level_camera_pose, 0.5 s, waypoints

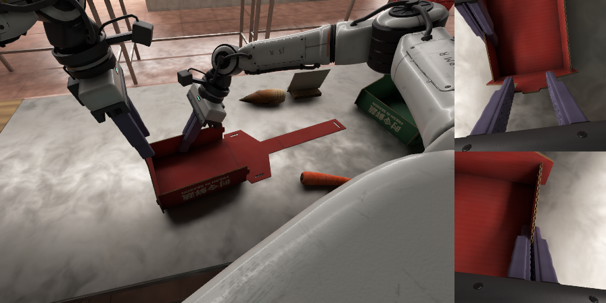R -123 445 412, -49 85 -19, -38 -1 92, 2. L -169 320 308, 13 99 5, 38 0 -93, 49. Base. Head -35 49. Camera 465, 0 75 66, 100 0 0
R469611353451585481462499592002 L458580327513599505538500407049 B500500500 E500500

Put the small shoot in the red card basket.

R472600355453586480462500592073 L456581327528595512538500407080
